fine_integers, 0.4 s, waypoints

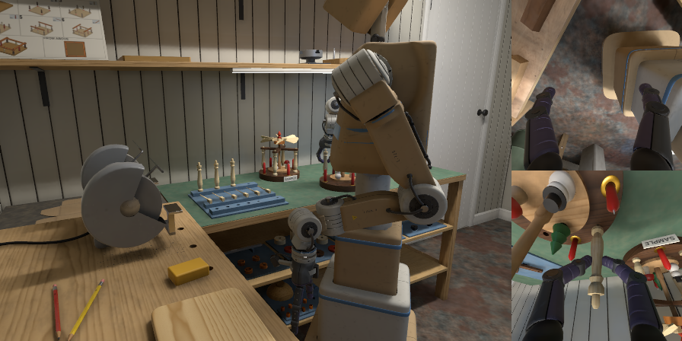R 265 -620 898, 21 -46 -86, 91 42 -1, 11, tips 0 -14 145, 0 14 146. L 130 290 705, 0 0 -100, 0 -100 0, 126, tips 0 75 146, 0 -74 147. Base. Camera -61 1033 1263, 38 -89 -24, -92 -39 -1
26515,-62018,89817,14320,22593,-3974,1074,0,-1375,14527,0,1359,14637,13000,28996,70475,-31395,4,35,12610,0,7455,14602,0,-7407,14654,0,0,0

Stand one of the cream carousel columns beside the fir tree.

26494,-62001,89427,14316,22596,-3971,0,0,825,13391,0,-1943,12742,13008,28993,70477,-31399,3,27,12610,0,7458,14600,0,-7409,14653,-1,-1,-1
